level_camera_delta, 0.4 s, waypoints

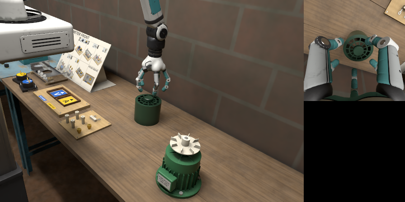R 40 468 994, 0 100 -1, -23 1 97, 93, tips 0 -55 147, 52 -17 147, 32 44 147, -32 44 147, -52 -17 147. Base. Camera 1437, 4 48 88, 100 -9 0

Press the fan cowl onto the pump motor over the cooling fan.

R496514516501500500501t500500500i500500500m500500500r500500500l500499500 B500500500
